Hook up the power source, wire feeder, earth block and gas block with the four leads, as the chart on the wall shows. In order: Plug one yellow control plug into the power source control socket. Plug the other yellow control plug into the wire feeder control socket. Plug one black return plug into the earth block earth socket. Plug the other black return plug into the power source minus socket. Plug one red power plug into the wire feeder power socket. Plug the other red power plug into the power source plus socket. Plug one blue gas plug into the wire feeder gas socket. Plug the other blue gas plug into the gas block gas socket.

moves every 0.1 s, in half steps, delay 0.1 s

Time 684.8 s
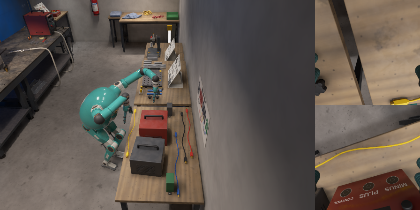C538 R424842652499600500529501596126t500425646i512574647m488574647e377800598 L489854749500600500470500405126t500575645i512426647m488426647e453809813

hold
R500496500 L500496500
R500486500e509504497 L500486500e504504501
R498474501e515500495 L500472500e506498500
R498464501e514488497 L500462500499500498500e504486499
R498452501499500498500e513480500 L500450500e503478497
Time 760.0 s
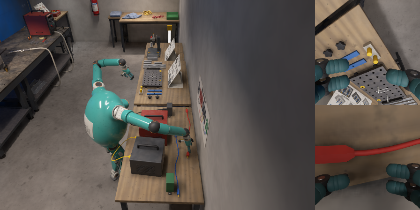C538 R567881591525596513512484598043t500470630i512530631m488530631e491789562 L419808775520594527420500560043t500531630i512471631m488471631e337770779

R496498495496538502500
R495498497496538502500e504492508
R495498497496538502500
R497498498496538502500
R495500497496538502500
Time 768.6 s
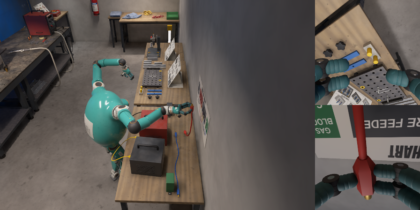C538 R560758580593471478522497598018t500480631i512515631m488515630e457769539 L419808775520594527420500560043t500531630i512471631m488471631e337770779

R499430502
R499446504
R502460526500494500500
R504466549500488500500
R507466576500484500500t500522483m500482491
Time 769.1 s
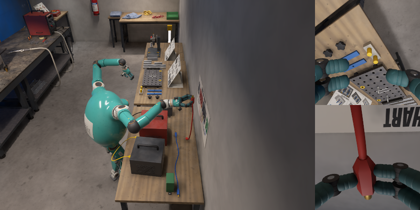C538 R561742584594470482518498598018t500480631i512515631m488515630e456768539 L419808775520594527420500560043t500531630i512471631m488471631e337770779

R506464595500480500500
R508466603500478500500
R508468603500478500500
R507474601498478499500
R506480592500480497500
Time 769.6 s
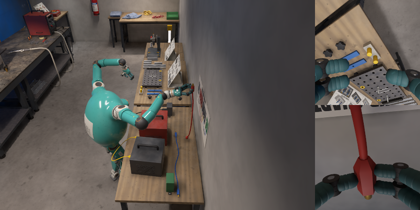C538 R563733611596471500499498600018t500480630i512515632m488516631e469767547 L419808775520594527420500560043t500531630i512471631m488471631e337770779

R506486582501482498500i500482489m500481490
R505488569500484500500
R504494554500488500500
R502496536500492500500
R502492518
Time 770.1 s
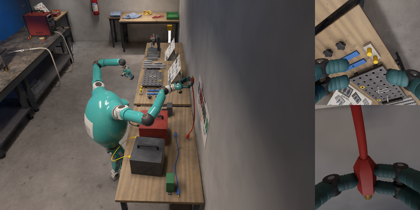C538 R564730630594470514485498599018t500480630i512515632m488516631e479767556 L419808775520594527420500560043t500531630i512471631m488471631e337770779

R499486504
R500484500
R501484498
R500482500
R498482499
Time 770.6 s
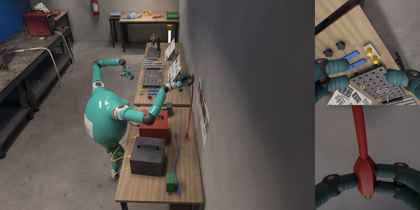C538 R565727631594470515484498599018t500480630i512515632m488516631e481766558 L419808775520594527420500560043t500531630i512471631m488471631e337770779

R498488499
hold
hold
hold
hold
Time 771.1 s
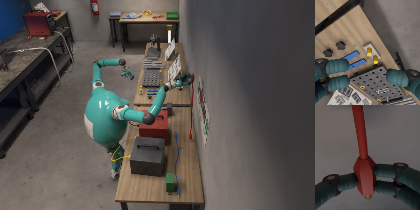C538 R565725631594470515484498599018t500480630i512515632m488516631e481766558 L419808775520594527420500560043t500531630i512471631m488471631e337770779

hold
hold
Ri500482487
hold
R500494500 L502500497
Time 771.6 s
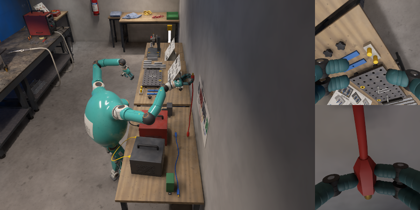C538 R565725631594470515484498599018t500480630i512515632m488516631e481766558 L419808775520594527420500560043t500531630i512471631m488471631e337770779

R498468503 L516498487492496501500
R497438505 L534496475482490502500
R493416510500498500500e512480528 L550494464473486503500
R489400512500496500500e513472534 L557494457469484503500
R482388515500494500500 L562492453467484501500
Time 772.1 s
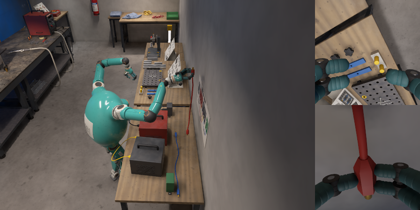C538 R564710633594470516483498599018t500480630i512515632m488516631e483764562 L428807768517598514416507553043t500531630i512471631m488471631e346771781

R477388518500494500500 L561492452467484501500
R477390523500494500500 L561494452466482503500
R473392528500492500500 L562494453466482503500
R469392530501490498500 L562494453467484501500
R464390533501490498500e494442567 L561494452467484501500
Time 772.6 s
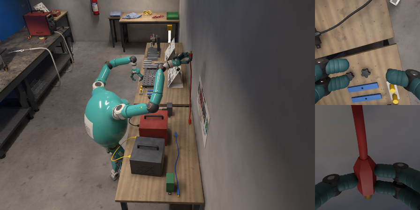C538 R558680639593471522476498597018t500480630i512515632m488516631e488753577 L445805754514598485408518534043t500531630i512471631m488471631e366773780

R461390538498490499500e484434572 L559494454467482501500
R454394541500488497500e474434572 L559494454467482501500e527506492
R457418548500486500500 L559498454466484503500e550516491
R454436548500486500500 L562494453466484503500
R446460545501486498500 L561490452467482501500
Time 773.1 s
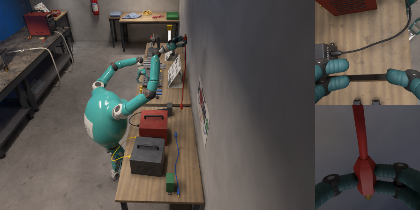C538 R547654651590471533465498594018t500480630i512515632m488516631e483737596 L461804740515589457403523512043t500531630i512471631m488471631e381776777

R447488551501484498500 L559494451467482501500
R449500552501484498500 L559496451467484501500
R454502551500486500500 L561494452467484501500
R458500546500486500500 L561496452467482501500
R458498542500486500500 L561496452467482501500
